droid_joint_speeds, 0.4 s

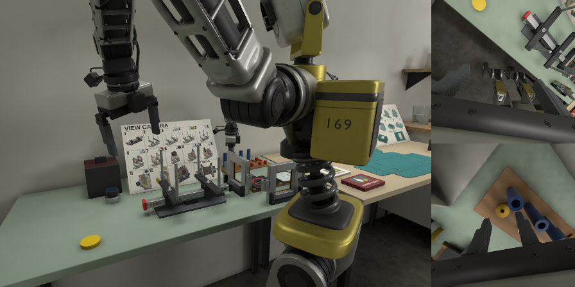R joints 88 52 -116 68 -80 64 -15, 503 -405 70, 0 0 -100, 48 -88 0, 42. L joints 5 130 -1 130 -46 57 27, 322 276 321, 13 -23 -97, -1 -97 23, 110. Torso joints 466. Base. Camera -161 613 450, 58 -78 -24, -80 -60 -1

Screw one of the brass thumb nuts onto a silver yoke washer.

[-0.09, -0.05, 0.01, -0.08, 0.01, -0.07, -0.02, 0.62, -0.01, 0.00, 0.00, 0.00, 0.00, 0.00, 0.00, 0.00, 0.000, 0.000, 0.000, 0.000]
